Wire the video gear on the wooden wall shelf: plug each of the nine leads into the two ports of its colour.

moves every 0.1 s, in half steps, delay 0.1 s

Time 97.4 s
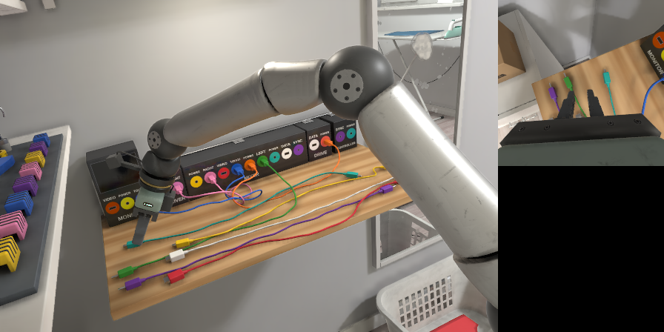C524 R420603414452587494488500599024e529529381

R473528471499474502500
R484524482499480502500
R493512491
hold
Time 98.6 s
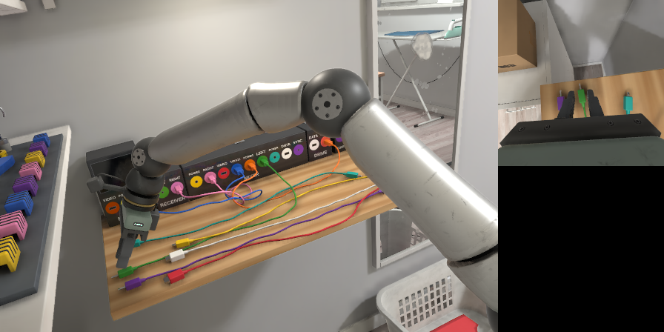C524 R414609406453587483465500594024e523536386

R501520503500488500500
R500522500500490500500
R500520500500494500500
R500514500
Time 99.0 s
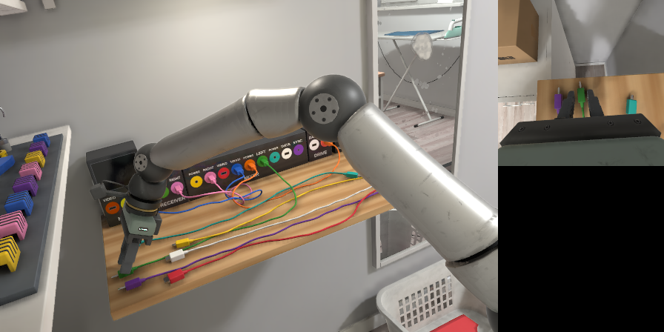C524 R414613407455587479458500591024e523539388

R500508500
hold
hold
R500500500500500500476
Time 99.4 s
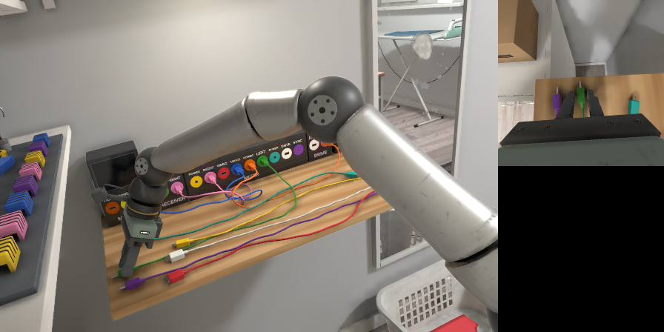C524 R414615407455587479458500591024e522539389

hold
hold
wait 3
R500488500
R501476503500502500500
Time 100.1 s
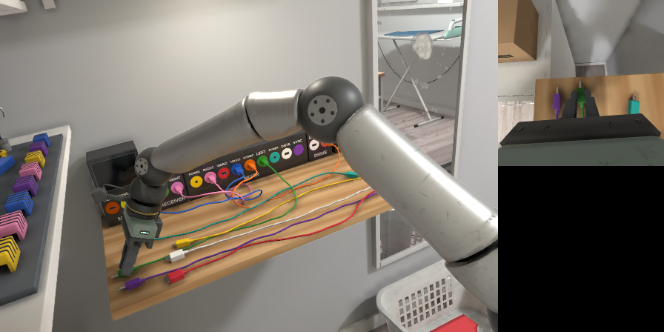C524 R414615407455587479458500591014e522539389

R503468508500510500500
R506466516500518500500
R507468525500526500500
R508472532500532500500
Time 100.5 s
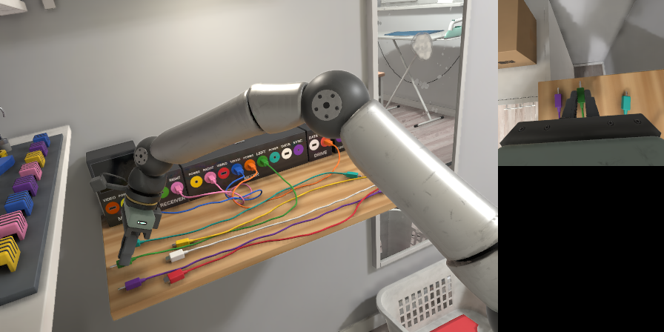C524 R415609408453587482464500593014e524536387

R509476534500536500500
R511478535500536500500
R512482538500536500500
R513486540500538500500
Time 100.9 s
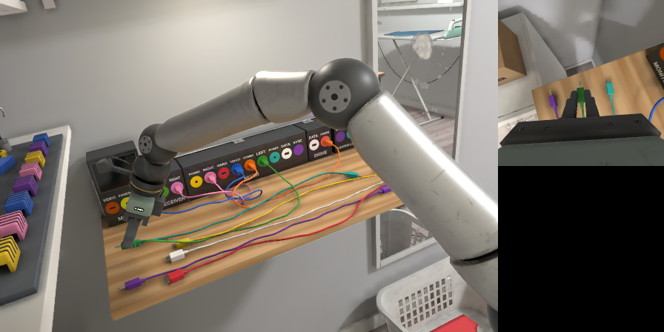C524 R417603416450586495490500599014e526532382

R514492543500538500500
R515494546500536500500
R515494546500536500500
R514494543503536499500
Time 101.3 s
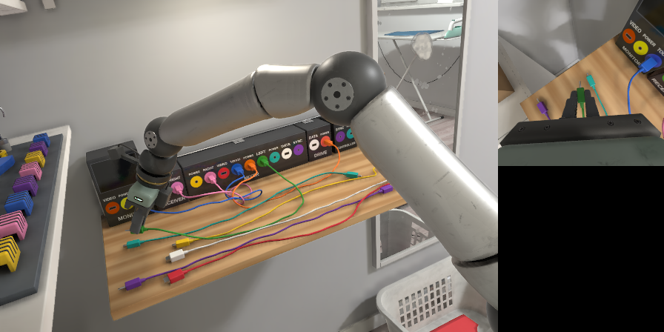C524 R420601425450586509518501598014e526530379

R514494543503536499500
R513492545500536500500
R515494546500538500500
R516496544500538500500
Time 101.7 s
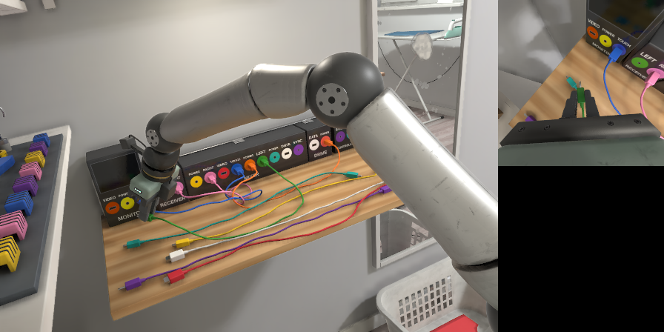C524 R423599435455587522545500589014e524529375

R515494541500536500500
R517496542500536500500
R516500539500536500500
R514506534500536500500
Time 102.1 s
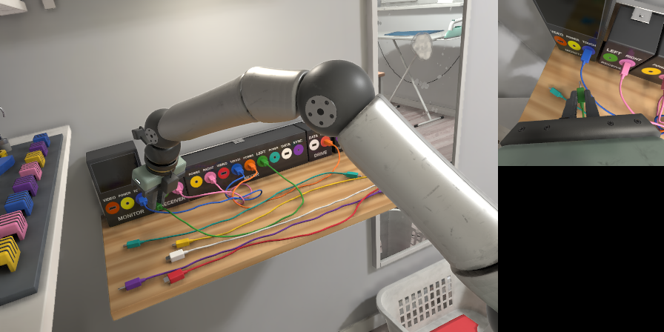C524 R426598445463587534568500573014e521531373

R511514529500538500500e468520484
R510518522500536500500
R507518520501530498500
R504516526501526498500
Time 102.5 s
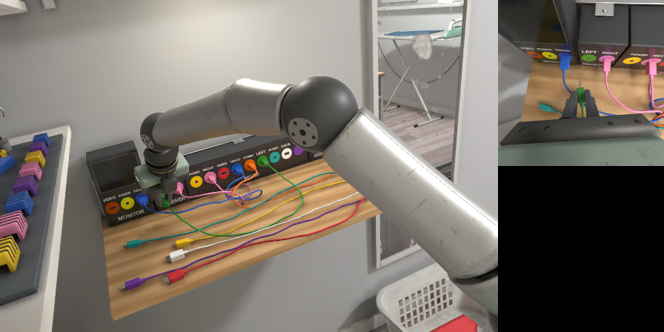C524 R429601451474587542586501551014e514535371

R497510523502516501500
R495504517502506501500
R498500510500502500500
hold
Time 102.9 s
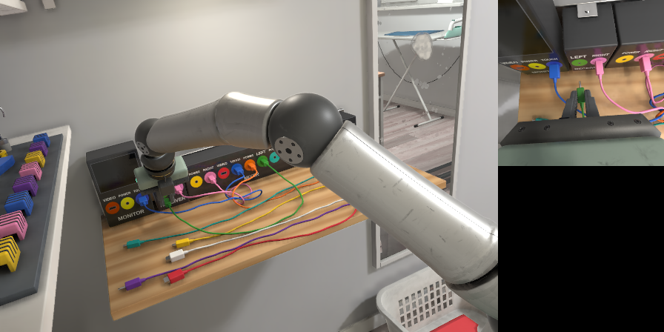C524 R429603456480586546592500540014e510540372

R500500500
R500500500
hold
hold
R497500507
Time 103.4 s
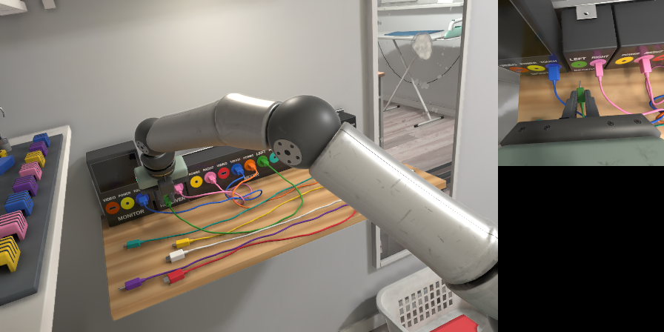C524 R429603457480587546592500540014e510541372

R493500517
R489500526500502500500
R489500530
R487502529
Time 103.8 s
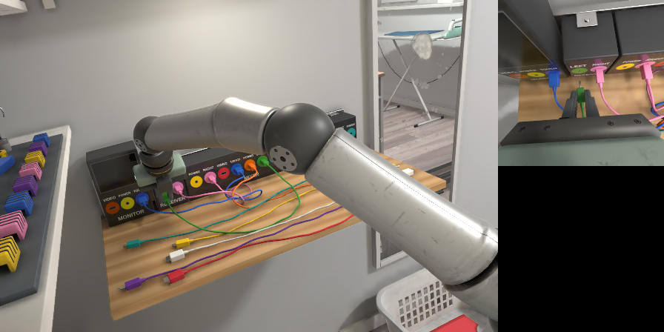C524 R427603461481587546592500539014e508544375

R489500526
R491500520
R494500515
R494500513
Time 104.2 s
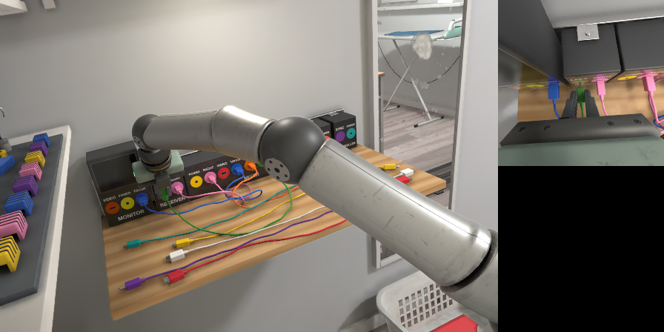C524 R425603466481587546592500539014e506550380

R494500513
hold
hold
R495500511
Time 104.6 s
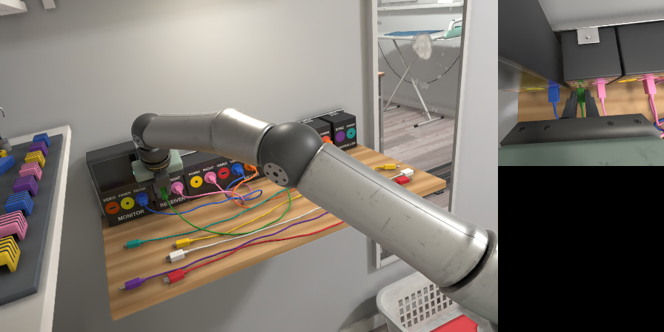C524 R425603467481587546592500539014e505552382

R492500518
R490500522503500503500
R490502524505500504500
R492504518509500504500
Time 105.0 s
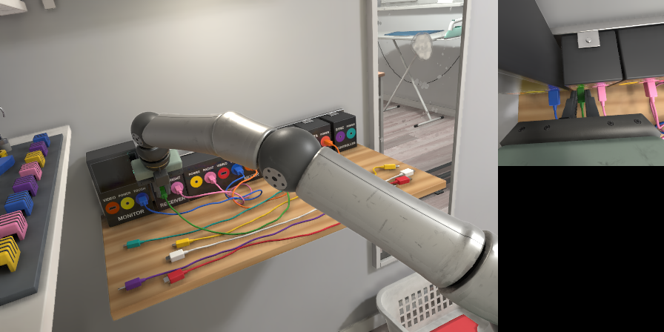C524 R424603468481587545592500538014e505555384

R492506518513500506500
hold
hold
hold
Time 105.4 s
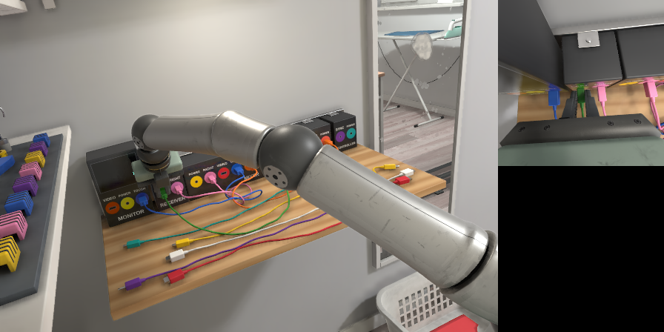C524 R424603468480586548592500538014e505554383

R495502511
R497500503506500502510
R497498501
hold
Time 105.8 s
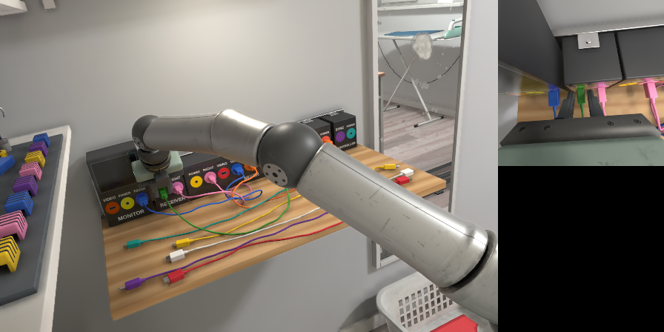C524 R424603468480585549592500538023e505552382

hold
hold
R503492493
R508486486
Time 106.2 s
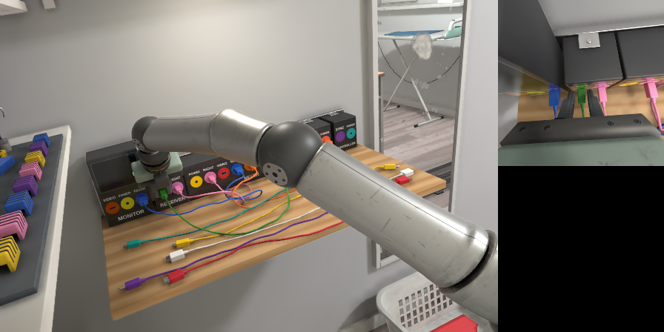C524 R424603468480584550592500538024e505552381

R519480482500506500500
R528480480500512500500
R544480480500520500500
R560484487498530499500
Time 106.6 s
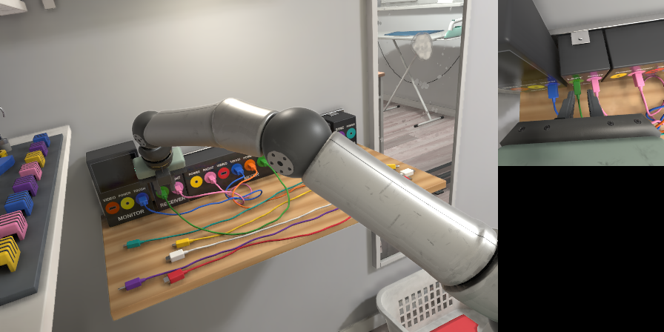C524 R429599464482584551595500533024e507546376

R571492498498536499500
R574496506500536500500
R576498511500536500500
R577500514498538499500
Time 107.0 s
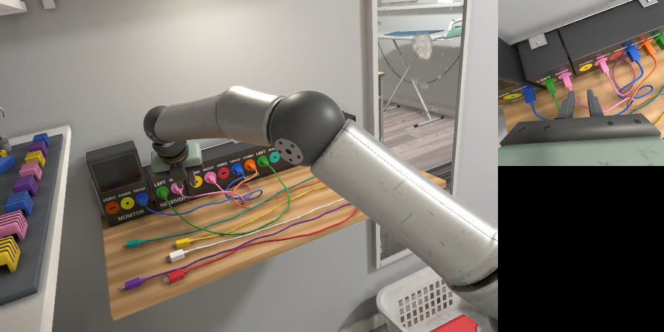C524 R444597464496584553600501507024e511539370

R578500516498538499500
R578500516498538499500
R579500514500538500500
R579502514500538500500
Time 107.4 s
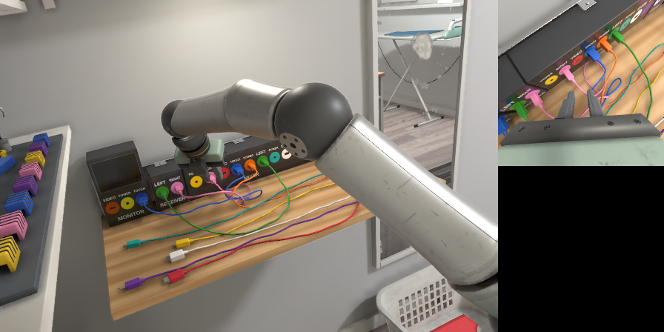C524 R462597467511585551597500478024e513536368

R577500514498538499500
R576500515498536499500
R579502514500536500500
R580500513500538500500
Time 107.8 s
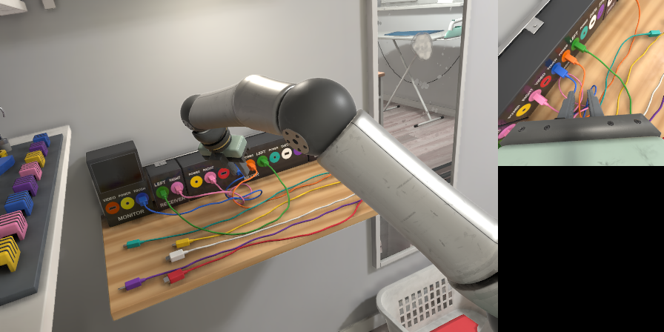C524 R479597470525585546587500451024e514535369

R577500514498538499500
R579500514498538499500
R577500514500536500500
R577500514500536500500
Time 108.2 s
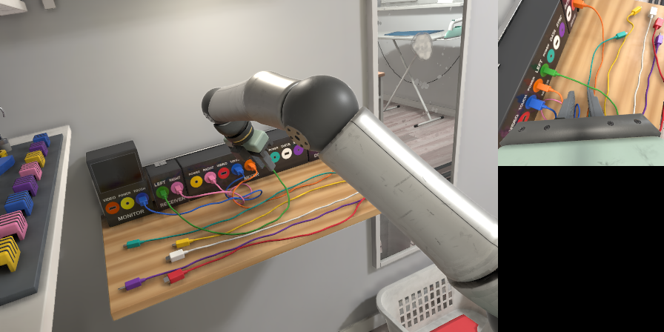C524 R496597473537586536569500428024e516535372

R577500514500538500500
R577500514500538500500
R575500513499538502500
R575500513499538502500
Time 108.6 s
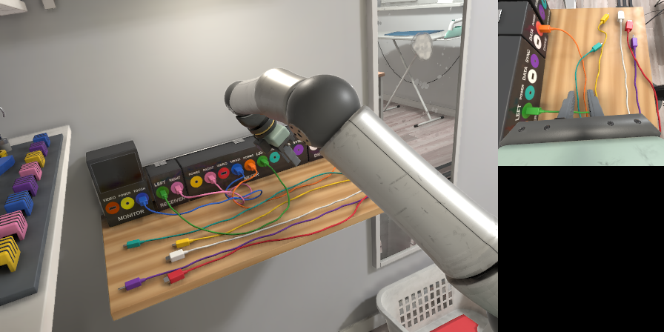C524 R513597476545586524546501411024e517536377

R577500514498536499500
R577502514498536499500
R575500513500538500500
R573500512500538500500
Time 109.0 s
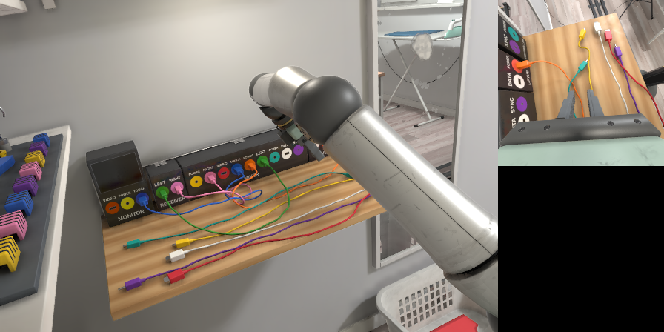C524 R530597479550586509519500402024e520538385

R568508510500536500500
R557514509499536502500
R541524505500536500500
R529534504500538500500
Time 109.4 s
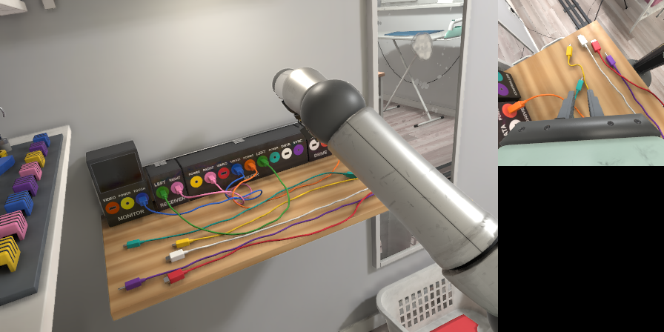C524 R544599481550587495490500400024e524542393

R520538500500536500500
R519536502500534500500
R515530500502530501500
R511524500502522501500
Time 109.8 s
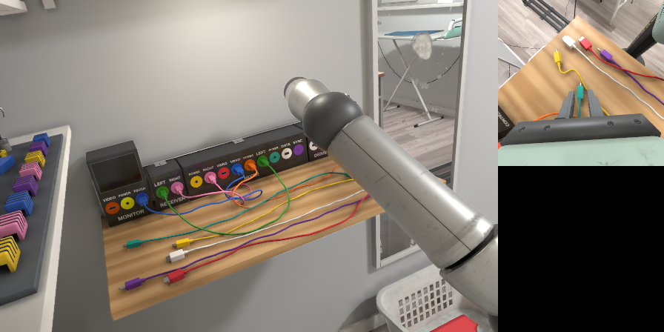C524 R549607482547586482464500407024e525548401

R504512500500512500500
hold
R500500500
hold
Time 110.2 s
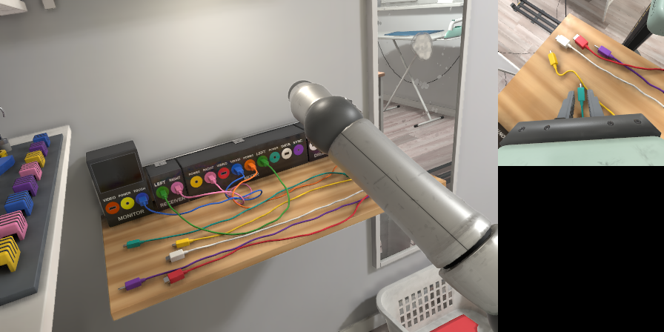C524 R550610482545587478457500410024e526551404

hold
R502506501500502500494
R503512499
R503516499500502500500
R501518498500504500500
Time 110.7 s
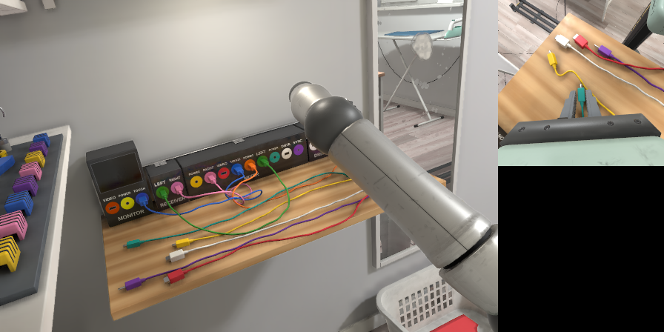C524 R550611482545587478456500410018e526551404

R502518501
R500514500
R500506500
hold
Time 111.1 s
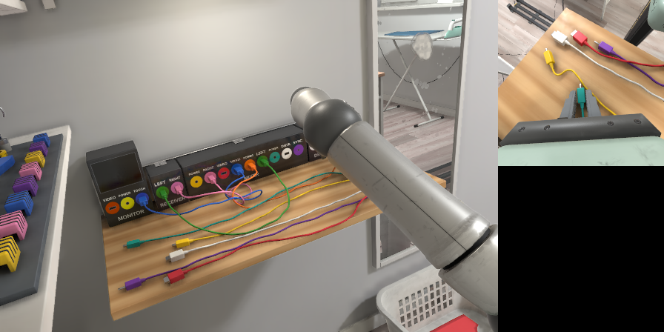C524 R551615481545587477454500411018e525552405

R500500500500500500482
hold
hold
hold
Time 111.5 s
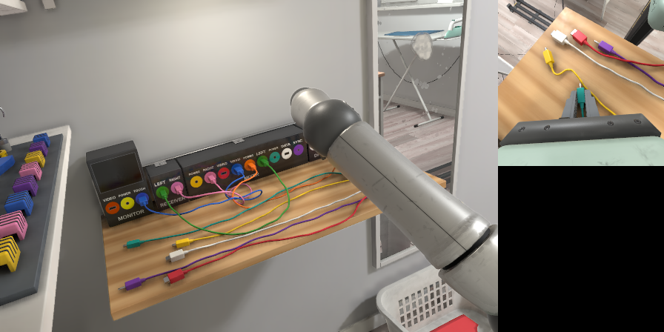C524 R550615481545587477454500411014e525553405

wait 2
R500490500500498500500
R501478503
R503470503500492500500
R506470507500482500500
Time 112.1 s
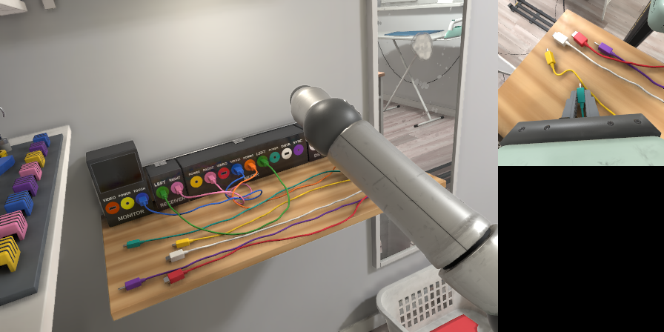C524 R550612482545587478455500411014e526552405

R509472510500474500500
R510478513500468500500
R511482516500464500500
R509482515500462500500
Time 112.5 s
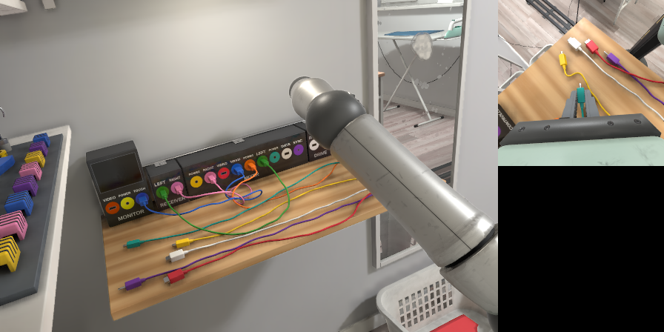C524 R552607484548587486472500404014e526547402

R511482516500462500500e500476476
R510482513500464500500
R509482515500464500500
R511482516500464500500
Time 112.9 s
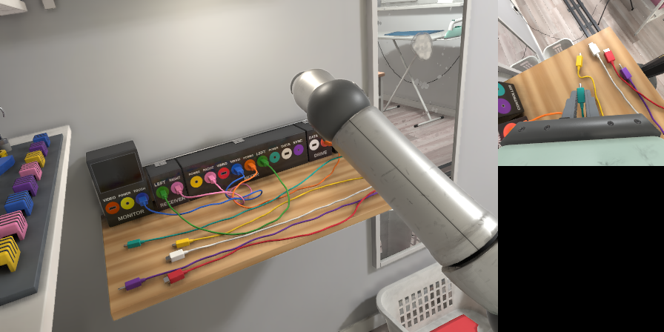C524 R554603487550587500501500400014e527542397

R511482516502464501500
R509484515502464501500
R510488517500464500500
R513492521500464500500
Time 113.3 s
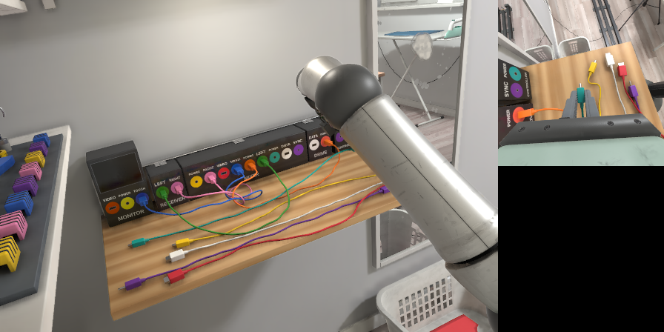C524 R557599490547587514528500404014e530536392

R515496522500464500500
R513498521500462500500
R513500521500464500500
R515500522502464501500
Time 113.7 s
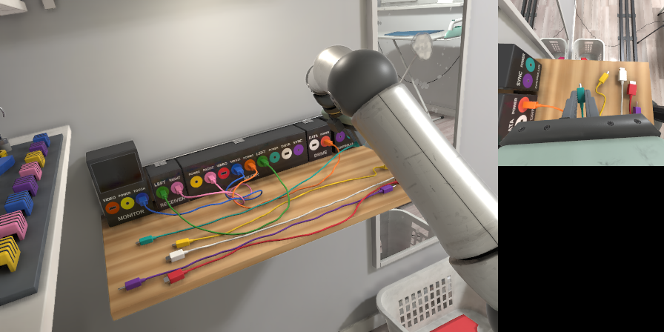C524 R560598495542587527554500416014e535531390

R515500522502464501500
R515500520500464500500
R514500519500464500500
R513500521500462500500
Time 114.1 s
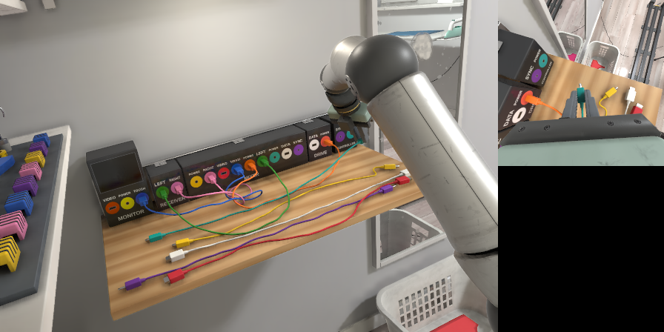C524 R563598500533587538575500434014e542527389

R513500521500462500500
R513500521500464500500
R514500519500464500500
R512500518500464500500
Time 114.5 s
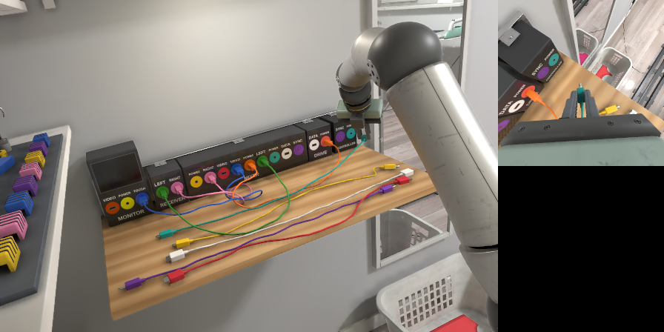C524 R566598504521587545591500458014e550524390

R512502518500464500500
R508504517502462501500
R507506514502462501500
R503508512500464500500
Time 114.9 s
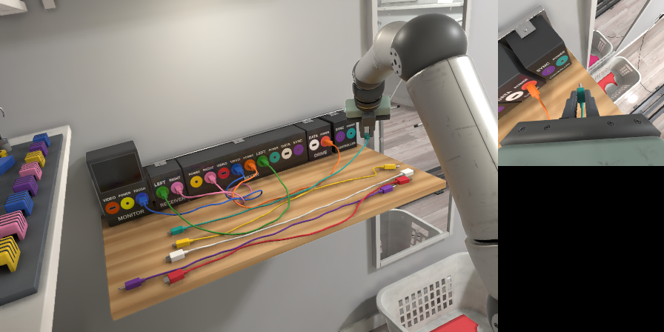C524 R568599508508586550599500485014e560523392

R502512512500464500500
R502514510499462502500
R502512510499462502500
R502512512500464500500
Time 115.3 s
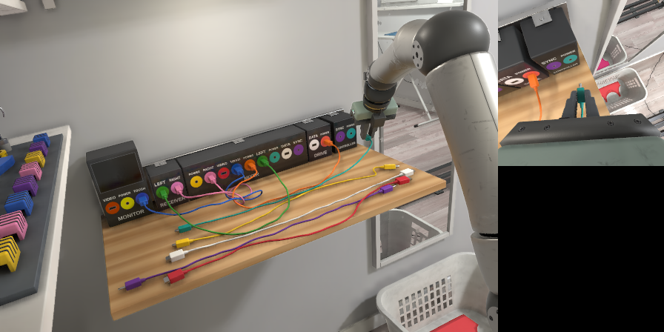C524 R569601511493586550599500513014e569524395

R498510514500468500500
R497508516500474500500
R497506518500484500500
R493502517
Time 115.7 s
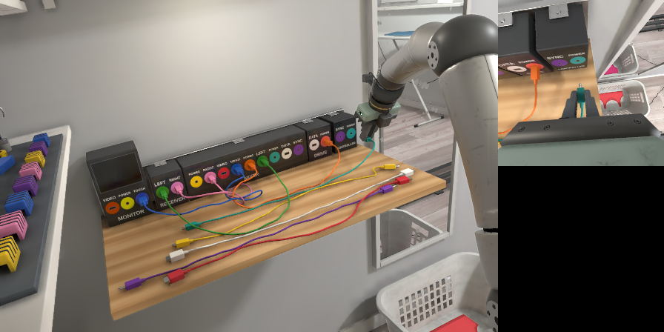C524 R569603514481587547593500536014e576527400

R496500509500498500500
hold
R500500500
hold
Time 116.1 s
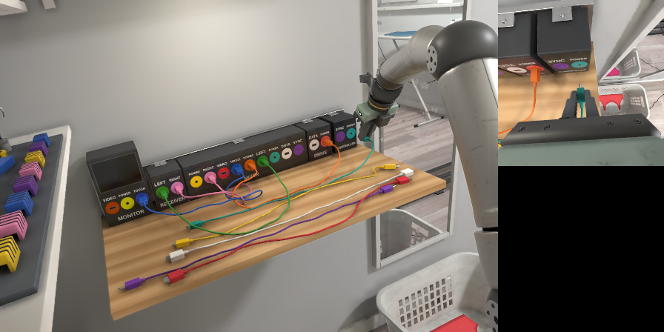C524 R568603516480587546592500540014e576529402

hold
hold
R497500507502500501500
R495500517504500502500
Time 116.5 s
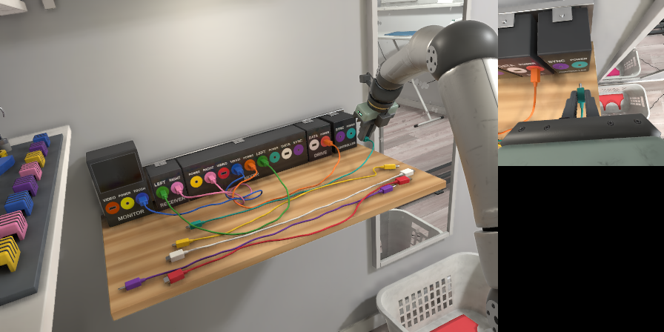C524 R568603516480586546592500540014e576529402

R492500525506500502500
R488500528507500503500
R487500529507500503500
R490500528506500502500
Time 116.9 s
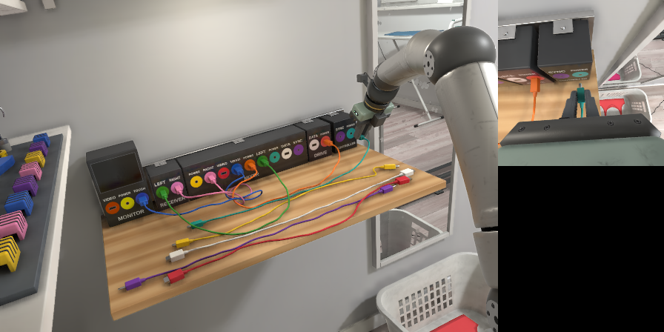C524 R565604522478584550592501540014e576531405

R492500523504500502500
R492500518
R494498513
R495500511
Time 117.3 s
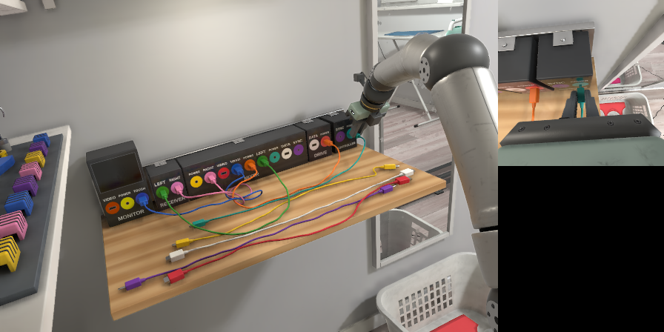C524 R564603526477583551592501540014e576534408

hold
R496500509
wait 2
R493500512
R490500518504500500500
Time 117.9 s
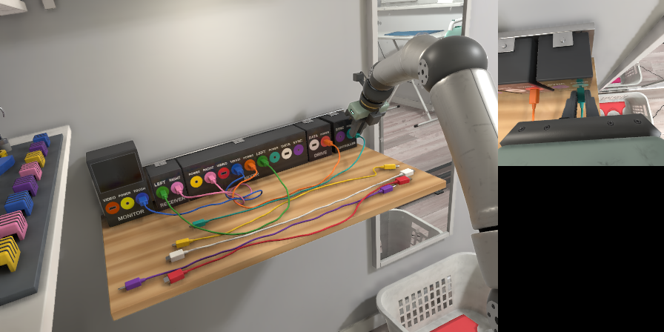C524 R564603526478583550592501540014e576535409

R491500522
R490500524
R489500519
hold
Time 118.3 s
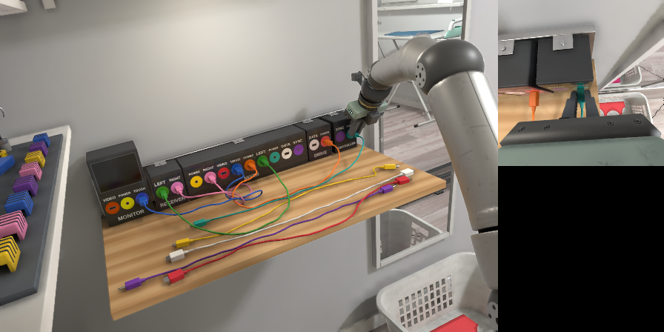C524 R563603528478584550592500540014e575536410

hold
R493500512
R496500505506500502510
R497500503
hold
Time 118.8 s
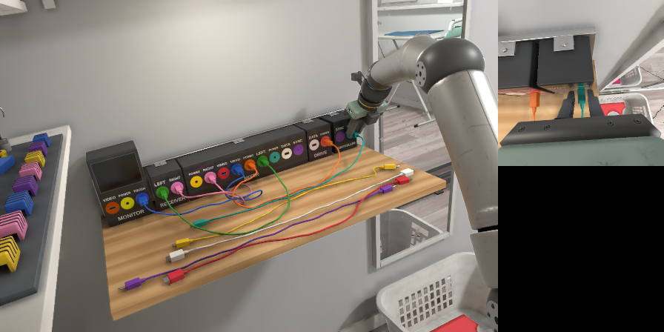C524 R563603528477583551592501540023e575535409

hold
hold
R502496494
R505490489
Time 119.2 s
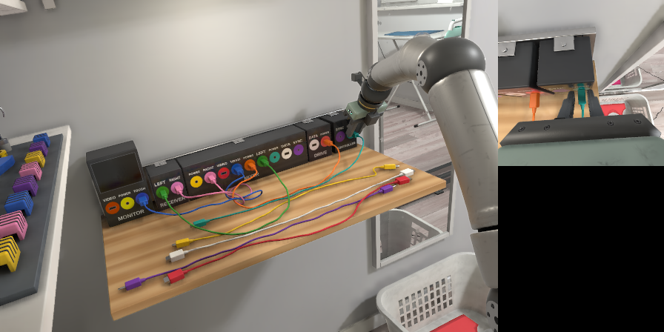C524 R563603528477582552592500540024e576535409

R507484483
R504482476500498500500
R495484461500492500500
R483482445500486500500
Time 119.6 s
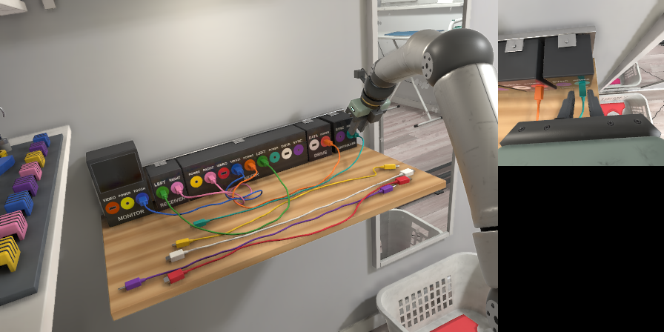C524 R564600523477582552591500541024e576532406

R461486433498480499500
R441490429498474499500
R424496434498472499500
R412498440498474499500
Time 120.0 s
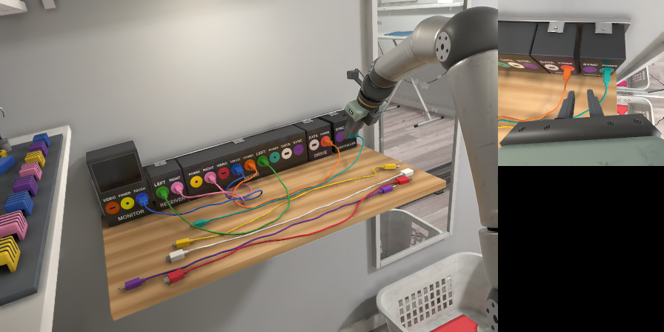C524 R554597509469583547583500555024e577524396

R405500444498474499500
R406498444498472499500
R408500445498472499500
R407500447498474499500
